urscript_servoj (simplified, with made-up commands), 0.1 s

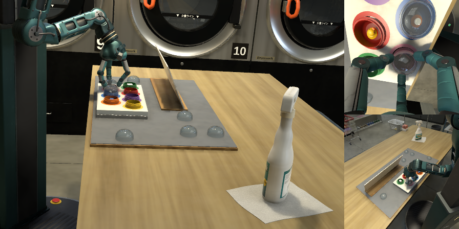R joints -69 -24 129 -31 -79 -130, 201 165 68, 0 0 -100, -95 -31 0, 46, tips 0 -25 151, 30 17 151, -29 17 152. Torso joints 737. Base. Camera 1205 -1396 560, -41 86 -31, 89 45 8
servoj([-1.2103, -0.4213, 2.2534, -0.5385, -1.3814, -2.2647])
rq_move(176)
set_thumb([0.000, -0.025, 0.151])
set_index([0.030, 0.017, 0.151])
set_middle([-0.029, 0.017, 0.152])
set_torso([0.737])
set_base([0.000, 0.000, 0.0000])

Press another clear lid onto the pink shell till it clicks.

servoj([-1.2061, -0.4217, 2.2108, -0.5389, -1.3455, -2.2455])
rq_move(197)
set_thumb([0.000, -0.023, 0.151])
set_index([0.024, 0.014, 0.151])
set_middle([-0.023, 0.014, 0.150])
set_base([0.000, 0.000, 0.0006])
